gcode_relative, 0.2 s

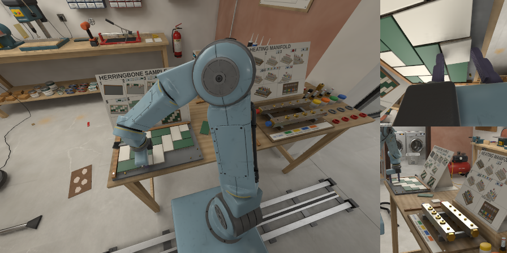R 346 280 39, 9 -1 -100, -100 0 -9, 47. Base. Head -15 47. Camera 17 165 533, 66 -17 -73, -25 -97 0

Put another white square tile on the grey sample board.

G91 G1 X1.2 Y0.7 Z-2.9 A0.0 B0.0 C0.0 S37.8
